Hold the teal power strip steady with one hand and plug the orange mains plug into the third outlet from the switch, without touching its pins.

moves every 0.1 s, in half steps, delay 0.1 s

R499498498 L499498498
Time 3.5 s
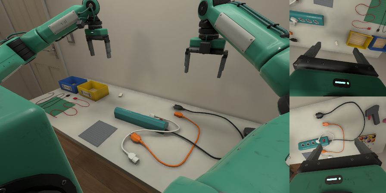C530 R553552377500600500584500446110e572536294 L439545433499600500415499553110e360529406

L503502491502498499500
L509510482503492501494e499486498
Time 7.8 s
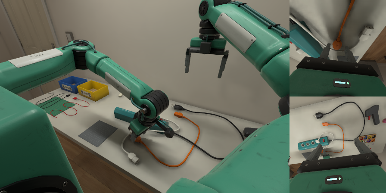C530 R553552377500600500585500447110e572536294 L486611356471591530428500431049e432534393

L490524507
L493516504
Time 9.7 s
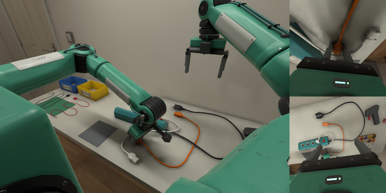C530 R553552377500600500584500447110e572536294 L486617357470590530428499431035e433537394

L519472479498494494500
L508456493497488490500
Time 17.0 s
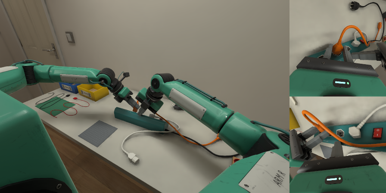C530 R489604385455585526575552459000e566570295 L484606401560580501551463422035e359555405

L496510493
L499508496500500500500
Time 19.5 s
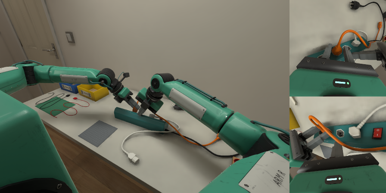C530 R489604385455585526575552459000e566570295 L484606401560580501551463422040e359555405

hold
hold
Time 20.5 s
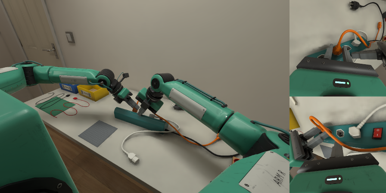C530 R489604385455585526575552459000e566570295 L484606401561580502551463422032e358556405

L489536478
L490534480
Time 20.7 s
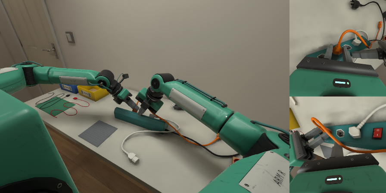C530 R489604385455585526575552459000e566570295 L483607400561580502551463422032e358556405

hold
hold
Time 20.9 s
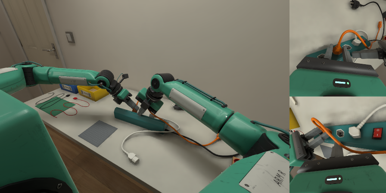C530 R489604385455585526575552459000e566570295 L483607400561579502551463422032e358556405

hold
L494526487496504508500
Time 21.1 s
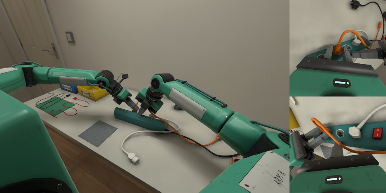C530 R489604385455585526575552459000e566570295 L483607400561579502551463422032e358556405

L498518492496502508505e509496503
L501510497497502505500
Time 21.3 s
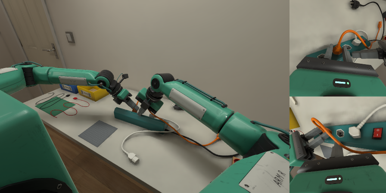C530 R489604385455585526575552459000e566570295 L483607400561579502551463422032e358556404

L503502501501502502514
L503500503
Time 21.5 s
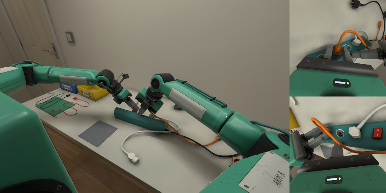C530 R489604385455585526575552459000e566571295 L483607400560580501551463422043e358555405

R499538498 L501492504
R501532497 L490482501
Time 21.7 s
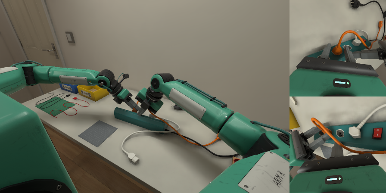C530 R489604385455585526575552459000e566570295 L483607401560580502550464422046e358555405

R501522497 L477468501
R501510497 L465446501
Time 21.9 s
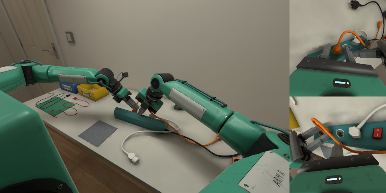C530 R489604385455585526575552459000e566570295 L482605401560580501550464422046e358554405

R501494497 L460430498
R501474497 L461422497
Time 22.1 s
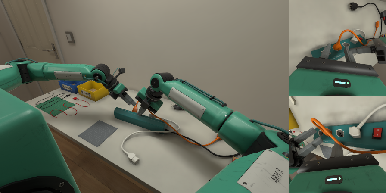C530 R489603385455586525575551458000e566570296 L478598401560580501550464422046e354552404

R499454498 L465428496e470466492
R499442496 L475446495e482470495
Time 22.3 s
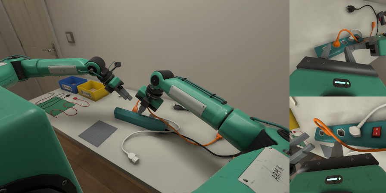C530 R489600385456586524575550458000e566569296 L474590401560580501550464422046e349549403

R501440496499500498520 L484466497
R507436496 L493486498
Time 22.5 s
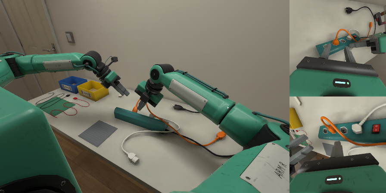C530 R489594385456587525576550458000e566566297 L472585401560580501550464422046e346545402

R512434492500500500540e510462499
R517440488
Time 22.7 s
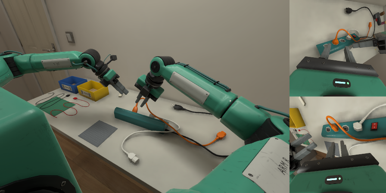C530 R490587385457587524576550458030e566562298 L471584401560580501550464422046e345544402

R517452486
R510474491
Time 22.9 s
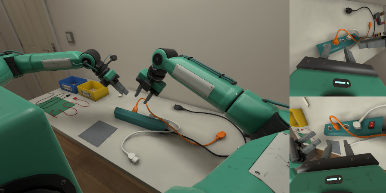C530 R492581383457587524576550458040e568558297 L471584401560580501550464422046e345544402

hold
hold
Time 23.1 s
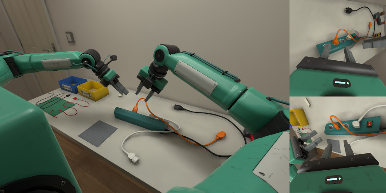C530 R493578383457587525576550458040e569557297 L471584401560580501550464422046e345544402

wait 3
R501500496 L499498496
R501502496 L498498494
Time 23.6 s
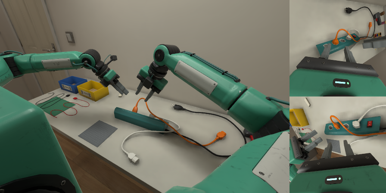C530 R493579383456587524576550458040e569557297 L471584401560580501550464422046e345544402

hold
hold
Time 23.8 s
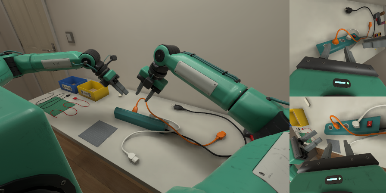C530 R493579383456587524576550458040e569557297 L471584401560580501550464422046e345544402

hold
hold
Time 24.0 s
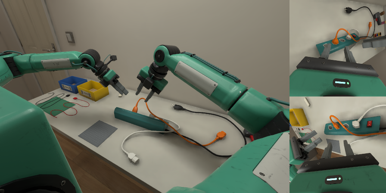C530 R493579383456587524576550458040e569557297 L471584400560580501550464422046e345544402

hold
hold
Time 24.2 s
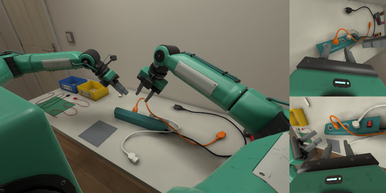C530 R493579383456587524576550458040e569557297 L471584401560580501550464422046e345544402

hold
hold
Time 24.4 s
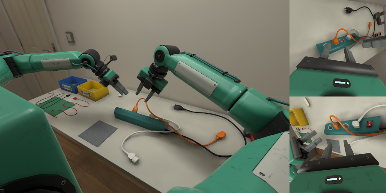C530 R493579383456587524576550458040e569557297 L471584401560580501550464422046e345544402

hold
hold
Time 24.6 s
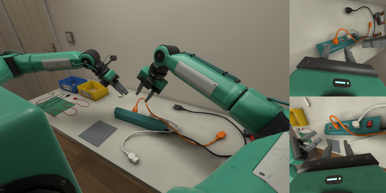C530 R493579383456587524576550458040e569557297 L471584401560580501550464422046e345544402

done
